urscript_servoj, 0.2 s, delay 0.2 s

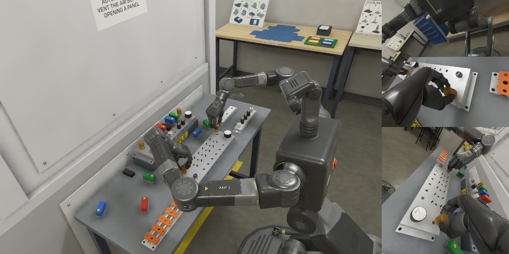R joints 111 50 -100 94 122 -61 -43, 507 -162 90, 0 -1 -100, 16 99 -1, 16, tips 15 32 123, 24 64 125, 6 63 124, -10 43 56, -22 42 51. L joints 92 34 -75 71 119 -101 -89, 507 165 68, 1 -1 -100, 66 75 0, 14, tips 23 -32 124, 24 -64 126, 5 -58 124, -9 -41 57, -21 -41 52. Torso joints 212. Base. Camera -56 893 970, 46 -66 -60, -84 -53 -6
servoj([1.9290, 0.8677, -1.7426, 1.6428, 2.1366, -1.0660, -0.7551]) # right
rq_move(212) # right
set_thumb([0.015, 0.032, 0.123]) # right
set_index([0.024, 0.064, 0.125]) # right
set_middle([0.006, 0.063, 0.124]) # right
set_ring([-0.010, 0.043, 0.056]) # right
set_little([-0.022, 0.042, 0.051]) # right
servoj([1.6029, 0.5998, -1.3087, 1.2370, 2.0857, -1.7593, -1.5579]) # left
rq_move(217) # left
set_thumb([0.023, -0.032, 0.124]) # left
set_index([0.024, -0.064, 0.126]) # left
set_middle([0.005, -0.058, 0.124]) # left
set_ring([-0.009, -0.041, 0.057]) # left
set_little([-0.021, -0.041, 0.052]) # left
set_torso([0.212])
set_base([0.000, 0.000, 0.0000])

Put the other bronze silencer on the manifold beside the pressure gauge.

servoj([1.9194, 0.8739, -1.7440, 1.6529, 2.1311, -1.0526, -0.7570]) # right
rq_move(252) # right
set_thumb([0.017, 0.050, 0.117]) # right
set_index([0.022, 0.052, 0.121]) # right
set_middle([0.006, 0.057, 0.121]) # right
set_ring([-0.011, 0.043, 0.056]) # right
set_little([-0.021, 0.041, 0.051]) # right
servoj([1.6322, 0.5349, -1.3519, 1.1621, 2.0894, -1.8809, -1.7419]) # left
rq_move(255) # left
set_thumb([0.013, -0.062, 0.111]) # left
set_index([0.021, -0.046, 0.119]) # left
set_middle([0.006, -0.048, 0.119]) # left
set_ring([-0.010, -0.043, 0.056]) # left
set_little([-0.021, -0.042, 0.051]) # left
set_base([0.000, 0.000, 0.0003])
